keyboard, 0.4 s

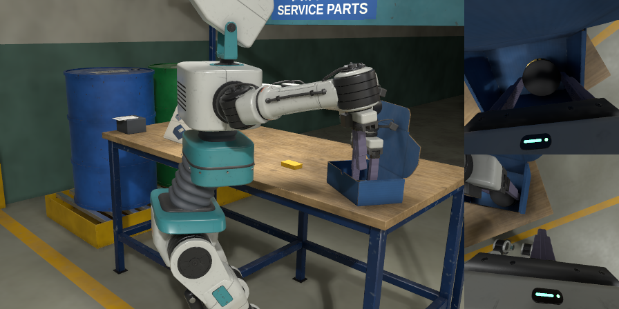R 373 380 1296, 16 99 5, 27 0 -96, 0. L 436 500 1480, 0 100 0, 21 0 -98, 99. Base. Camera 542, 0 26 96, 100 -1 0

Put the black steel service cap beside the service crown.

R> z3 L> f10 z14
